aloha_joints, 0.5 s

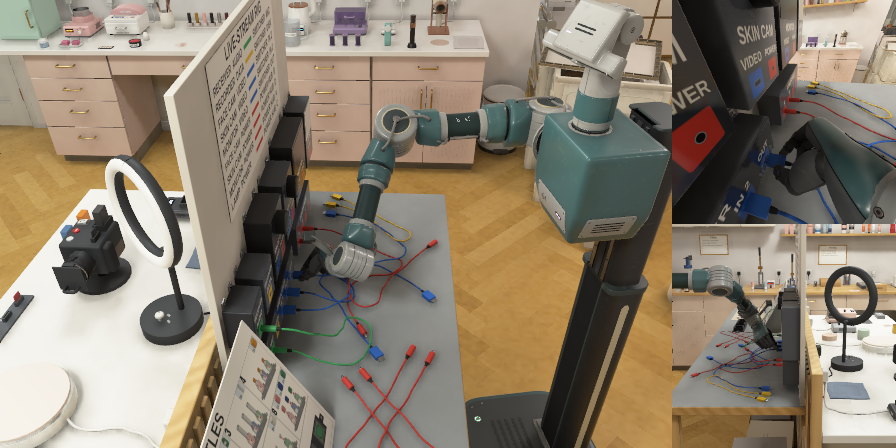R joints 91 8 -125 77 -117 96 13, 633 -98 55, 61 -19 -77, -25 -97 3, 5, tips 15 34 123, 15 62 126, 7 46 62, -10 43 56, -22 41 51. Torso joints 731. Base. Camera 644 990 972, -7 -81 -58, -99 11 -3
[1.591, 0.133, -2.181, 1.337, -2.044, 1.683, 0.226, 0.05, 0.015, 0.034, 0.123, 0.015, 0.062, 0.126, 0.007, 0.046, 0.062, -0.010, 0.043, 0.056, -0.022, 0.041, 0.051, 0.731, 0.000, 0.000, 0.000]

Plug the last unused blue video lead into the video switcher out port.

[1.558, 0.158, -2.183, 1.436, -2.162, 1.714, 0.382, 0.10, 0.014, 0.030, 0.122, 0.015, 0.067, 0.125, 0.007, 0.046, 0.062, -0.010, 0.043, 0.056, -0.021, 0.041, 0.052, 0.734, 0.000, 0.000, 0.000]
